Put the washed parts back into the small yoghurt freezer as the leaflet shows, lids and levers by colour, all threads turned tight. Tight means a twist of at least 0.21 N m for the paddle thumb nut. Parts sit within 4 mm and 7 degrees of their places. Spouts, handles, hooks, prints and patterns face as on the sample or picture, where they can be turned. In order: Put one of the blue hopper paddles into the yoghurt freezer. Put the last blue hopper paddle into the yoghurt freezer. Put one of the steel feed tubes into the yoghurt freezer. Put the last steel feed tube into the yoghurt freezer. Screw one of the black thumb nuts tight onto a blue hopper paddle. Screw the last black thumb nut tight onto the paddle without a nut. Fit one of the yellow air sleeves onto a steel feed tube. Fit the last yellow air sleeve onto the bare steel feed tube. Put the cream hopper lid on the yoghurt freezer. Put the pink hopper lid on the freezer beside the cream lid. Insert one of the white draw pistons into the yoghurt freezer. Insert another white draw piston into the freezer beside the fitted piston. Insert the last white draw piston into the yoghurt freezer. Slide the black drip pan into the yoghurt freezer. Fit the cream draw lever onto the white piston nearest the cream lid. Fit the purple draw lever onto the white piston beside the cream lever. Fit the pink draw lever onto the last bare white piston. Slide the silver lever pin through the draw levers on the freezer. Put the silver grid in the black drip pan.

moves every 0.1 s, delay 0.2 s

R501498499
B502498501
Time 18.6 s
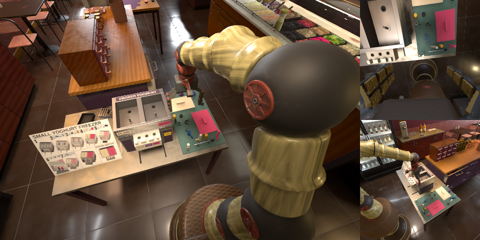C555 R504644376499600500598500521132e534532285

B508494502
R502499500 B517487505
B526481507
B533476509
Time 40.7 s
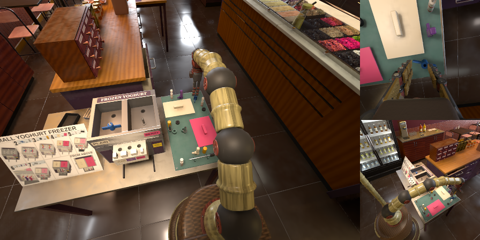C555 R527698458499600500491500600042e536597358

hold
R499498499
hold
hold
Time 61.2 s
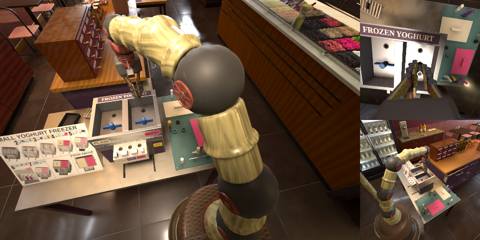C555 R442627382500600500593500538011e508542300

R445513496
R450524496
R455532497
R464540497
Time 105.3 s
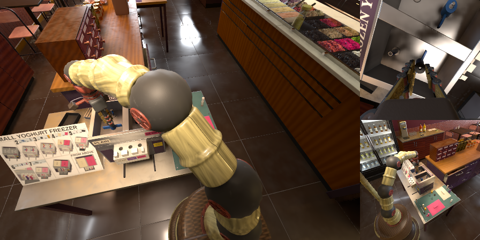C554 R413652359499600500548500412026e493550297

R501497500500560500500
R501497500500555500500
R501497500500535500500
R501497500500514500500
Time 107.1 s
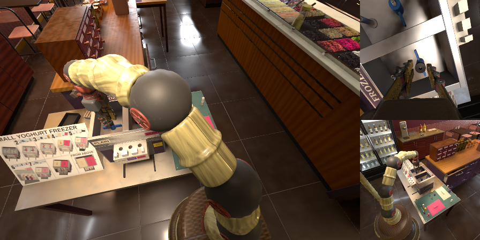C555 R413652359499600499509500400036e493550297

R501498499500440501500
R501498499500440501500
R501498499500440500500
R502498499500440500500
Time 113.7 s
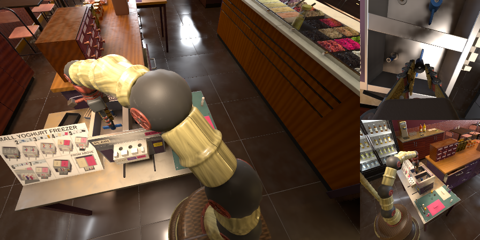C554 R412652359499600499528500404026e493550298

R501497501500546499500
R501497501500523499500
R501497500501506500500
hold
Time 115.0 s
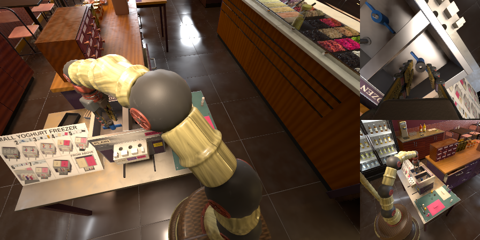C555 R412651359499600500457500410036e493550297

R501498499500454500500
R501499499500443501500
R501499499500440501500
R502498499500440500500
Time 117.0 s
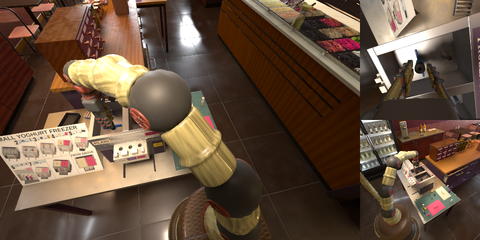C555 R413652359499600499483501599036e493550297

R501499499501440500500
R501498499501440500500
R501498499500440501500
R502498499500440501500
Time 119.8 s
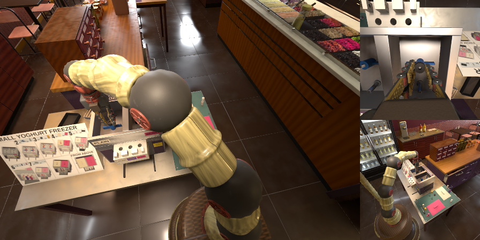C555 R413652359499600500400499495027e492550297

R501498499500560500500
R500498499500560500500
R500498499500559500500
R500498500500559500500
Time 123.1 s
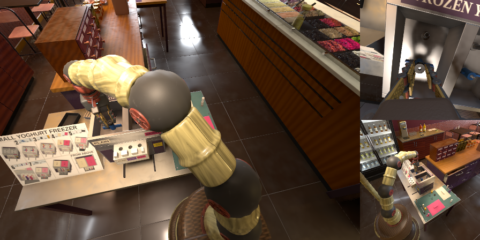C555 R413652359500600499589500545026e492551297

hold
hold
hold
hold
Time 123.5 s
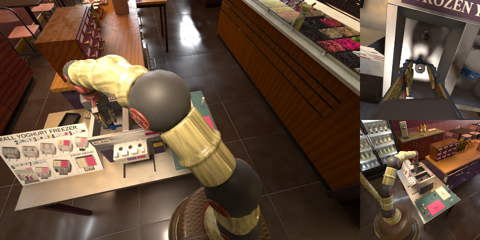C555 R413652359500600499589500545039e492551298

hold
R502496499500500500503
R502485500501500501500
R504472502501498501500
R517463507500492501500
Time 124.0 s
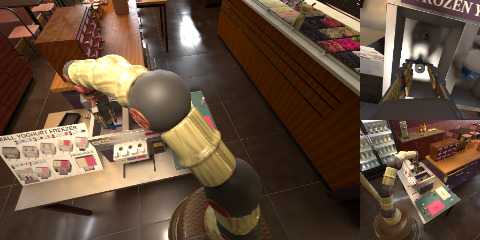C555 R413650359500600499589500545039e493550297

R533465514500485500500
R547473521500482500500
R553480523500483500500
R555487523500484500500
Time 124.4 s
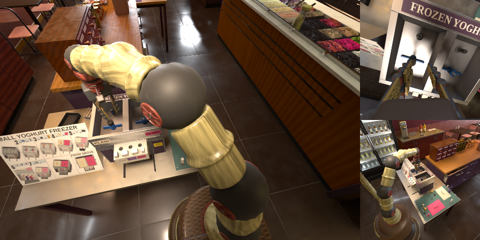C554 R424638364499600500581501559042e501545296

R555491523500484500500
R555494523500484500500
R556496523501484500500
R557498523501484499500
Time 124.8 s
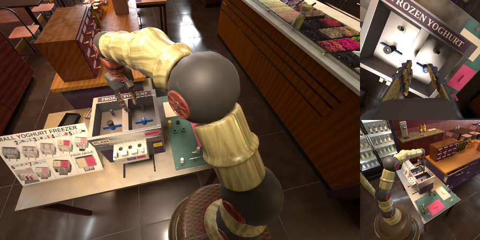C555 R445634374498600499565502576042e512540296

R557501522501483499500
R556505522500483499500
R554512521500482500500
R548522521500482500500
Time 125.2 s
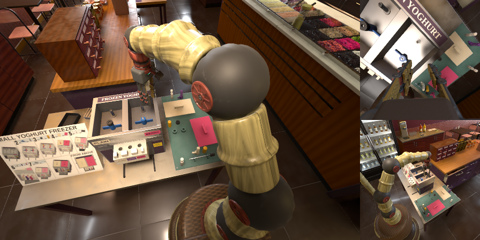C555 R467635384498600500546501589042e520538296

R540533519501482500500
R528545516501486499500
R518553513501490499500
R512557511501493499500
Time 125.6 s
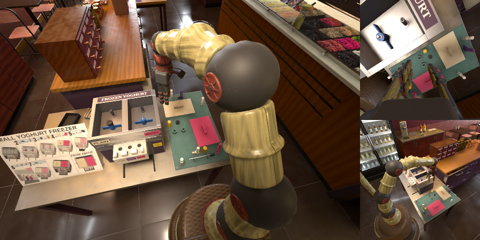C555 R483648392498600500524501597042e524541302

R511557511501495500500
R512556510501497500500
R513556511501498500500
R512557510
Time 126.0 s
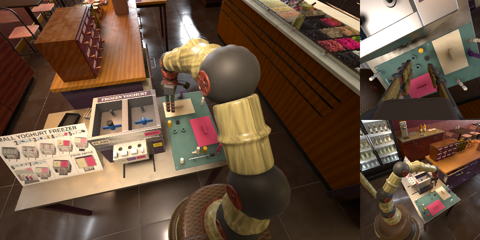C555 R488671397498600500516501599042e522549312

R512557511
R512555510
R512551509501499500500
R508543505
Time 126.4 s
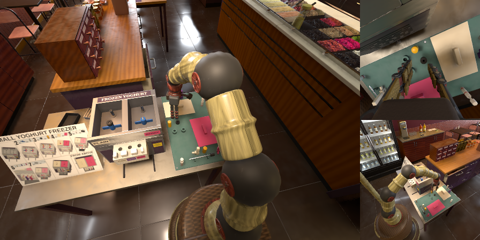C555 R492694401499600500515501599042e521559323

R504532502
R501516500
hold
hold
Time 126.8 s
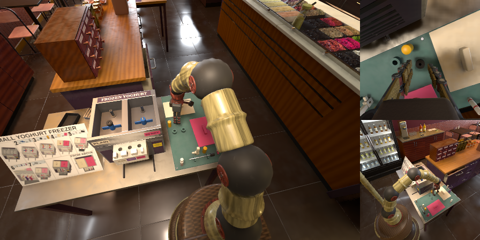C555 R495708403499600500514500599042e520567330

hold
hold
R500505500
R500511500
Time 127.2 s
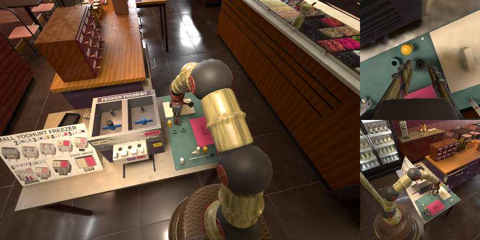C555 R494708403499600500514500599042e519567330

R501515500
R501512500
R502506499
R501501498
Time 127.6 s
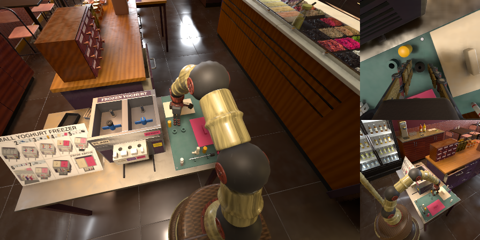C555 R494714403499600500514500599042e519570332

hold
hold
hold
R501499500500500500460
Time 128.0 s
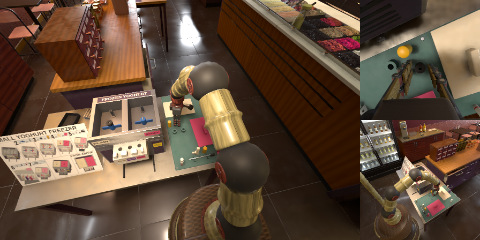C555 R494714403499600500514500599042e519570332

R501499500500500500460
R501498499500500501460
R501498499
R501498499500500500460
hold
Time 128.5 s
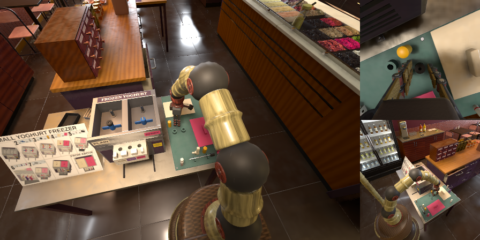C555 R494714403498600500514500599035e519570332

hold
hold
hold
hold
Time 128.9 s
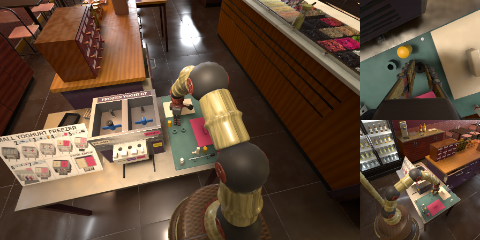C555 R494714403499600500514500599027e519570332

hold
hold
R501486499
R500471497
R497455494
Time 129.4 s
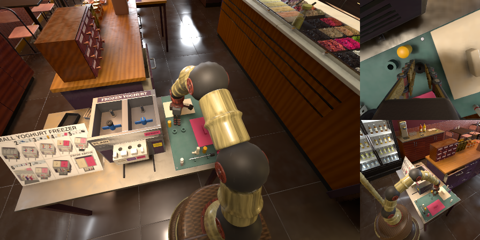C555 R494714403499600500514500599026e519570332

R495448489
R494443487
R493443485
R492443485499499500500
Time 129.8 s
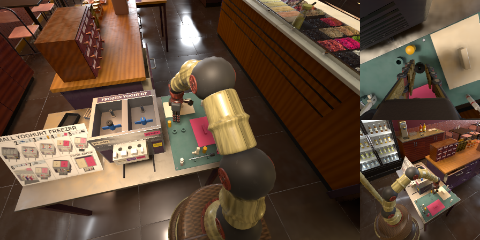C555 R493697400498600501514499599026e521558322

R491443485
R492443484499498500500
R491443483499497500500
R490443483499496500500
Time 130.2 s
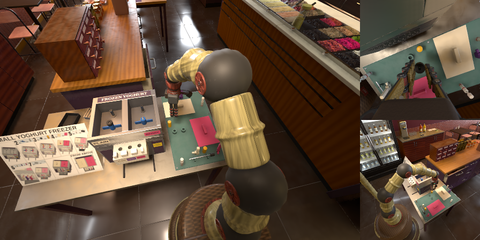C555 R489675394498600501513499599026e523547309

R488444483499495500500
R485446481499492500500
R479449479499489500500
R470458477500487500500
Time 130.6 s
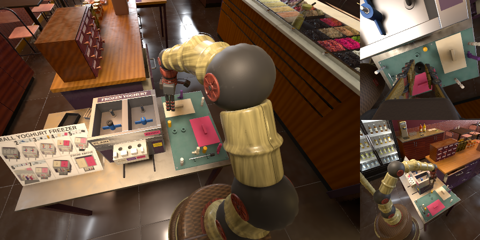C555 R485653388498600501507499600026e525540298

R461470475500485500500
R454487473499484500500
R451499473499483501500
R452510474499483501500
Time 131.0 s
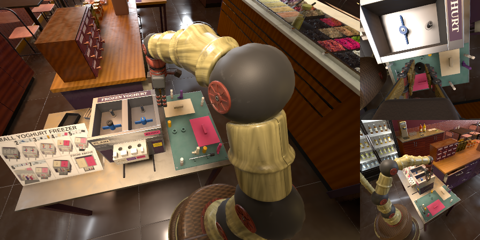C555 R472638379499600501488499599026e522537292

R457515476500484501500
R471520483500489501500
R486520491500494501500
R498513497499497501500
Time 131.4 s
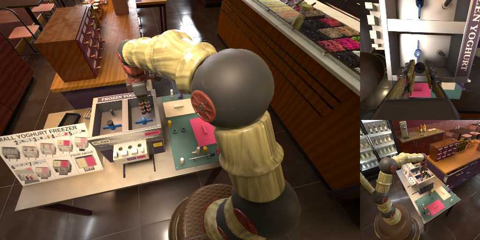C555 R453642369500600500466500594026e516539291

hold
hold
hold
hold
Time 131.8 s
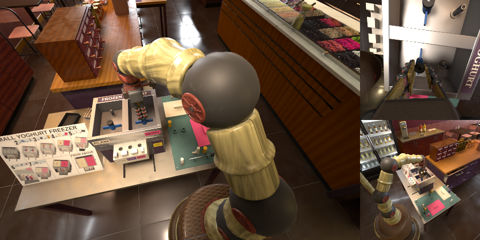C555 R451647367499600499463500593026e515540292

hold
hold
R501500500
R501502500
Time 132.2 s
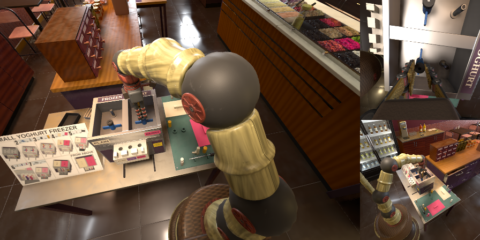C555 R451647367499600499463500593026e515540292

R501504500
R501504499
R501504499
R501504499
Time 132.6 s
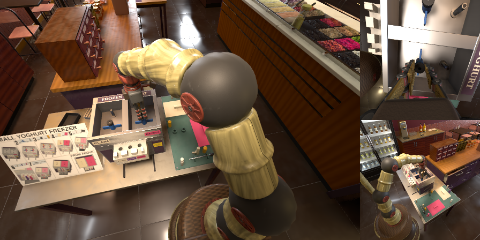C555 R451649368499600499463500593026e514540293

R501504499
R501502499
R501500500
hold
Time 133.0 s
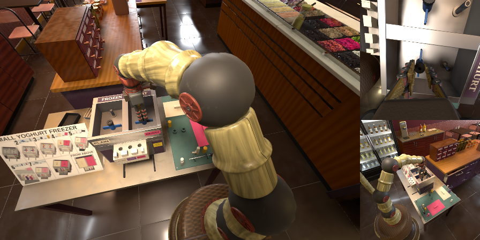C555 R451651368499600499463500593026e514541294

hold
R501501500501510500500
R501501500501526500500
R501501500500540500500
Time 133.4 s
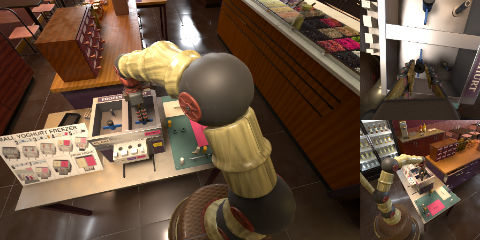C554 R451651368499600499467500594026e513541294

R501501500500545500500
R501501499500546500500
R500500499500546500500
R500500499500547500500
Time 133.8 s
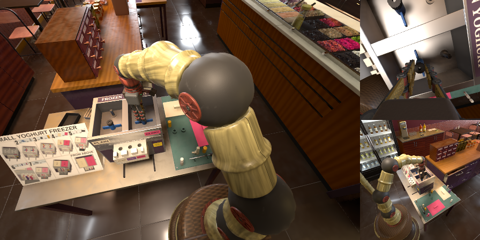C554 R451651368499600500523501597026e513541294

R500501499500546500500
R500501500500546500500
R500501500500546500500
R500500500500547500500
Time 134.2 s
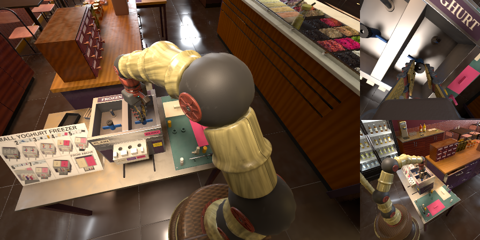C554 R451651368499600500576501565026e513541294

R500500500500547500500
R500501500500546500500
R500501500500546499500
R500500500500546499500
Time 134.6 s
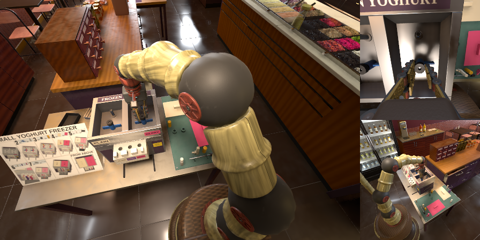C554 R451651368499600499600501507026e513541294

R500500500500546500500
R500500500500546500500
R500500500500547500500
R499500500500547500500
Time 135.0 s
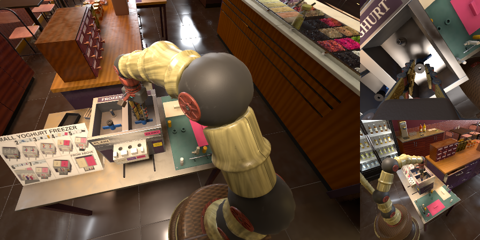C554 R451651368499600499584500446026e513541294

R499501500500546500500
R500501500500546500500
R500500501500546499500
R500500501500546499500
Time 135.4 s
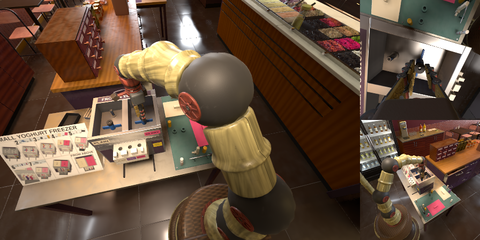C554 R451651368499600499536500407026e513541294

R500501501500546500500
R500501501500547500500
R500500501500547500500
R500500501500542500500
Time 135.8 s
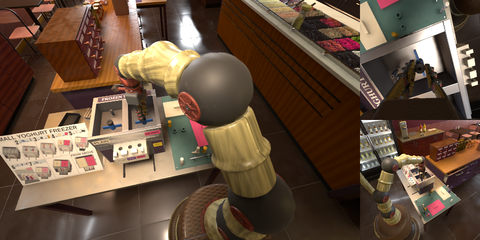C554 R451651368499600499474499404026e513541295

R500500501500527500500
hold
hold
R501498499500500500510
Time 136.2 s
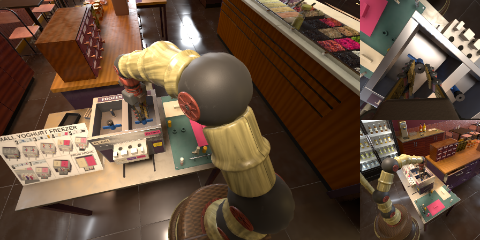C554 R451651368499600498439498421026e513541295

hold
hold
hold
hold
